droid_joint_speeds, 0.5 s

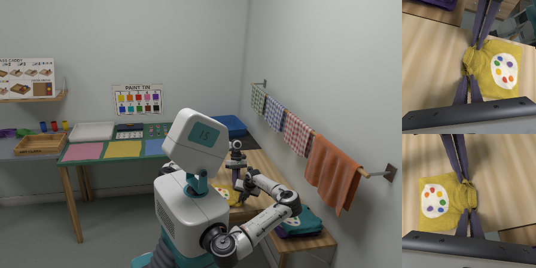R joints 105 1 -107 85 -76 51 -147, 451 157 22, 11 40 -91, 75 -64 -19, 8. L joints 80 49 -73 74 105 -98 -62, 497 265 22, -19 -36 -91, -98 3 19, 8. Torso joints 209. Base. Camera -377 -773 1024, 46 77 -44, 86 -50 2

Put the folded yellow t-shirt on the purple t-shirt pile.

[0.21, -0.06, 0.03, 0.07, -0.02, 0.11, 0.24, 0.94, 0.09, 0.18, 0.04, 0.27, 0.05, 0.07, 0.16, 0.94, 0.002, 0.000, 0.000, 0.000]
